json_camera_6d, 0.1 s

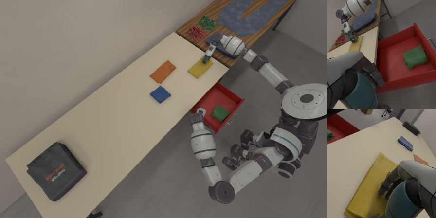R 454 -505 1740, -6 46 89, -68 64 -37, 44, tips 21 26 153, 30 90 155, 6 90 154. L 285 78 1345, -2 43 90, -42 82 -40, 44, tips 21 -26 153, 30 -90 154, 6 -90 154. Base. Camera 2178, 2 -43 -90
{"right": {"position": [0.454, -0.505, 1.740], "rotation": [0.735, 0.622, -0.270, -0.675, 0.636, -0.373], "gripper": 0.044, "thumb": [0.021, 0.026, 0.153], "index": [0.030, 0.090, 0.155], "middle": [0.006, 0.090, 0.154]}, "left": {"position": [0.285, 0.078, 1.345], "rotation": [0.909, 0.383, -0.166, -0.417, 0.816, -0.400], "gripper": 0.044, "thumb": [0.021, -0.026, 0.153], "index": [0.030, -0.090, 0.154], "middle": [0.006, -0.090, 0.154]}, "base": [0.000, 0.000, 0.000]}

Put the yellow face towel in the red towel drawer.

{"right": {"position": [0.454, -0.502, 1.745], "rotation": [0.735, 0.622, -0.270, -0.676, 0.636, -0.372], "gripper": 0.044, "thumb": [0.021, 0.026, 0.153], "index": [0.030, 0.090, 0.155], "middle": [0.006, 0.090, 0.154]}, "left": {"position": [0.285, 0.079, 1.345], "rotation": [0.909, 0.383, -0.166, -0.417, 0.816, -0.400], "gripper": 0.044, "thumb": [0.022, -0.025, 0.153], "index": [0.030, -0.090, 0.154], "middle": [0.006, -0.090, 0.154]}, "base": [0.000, 0.000, 0.000]}
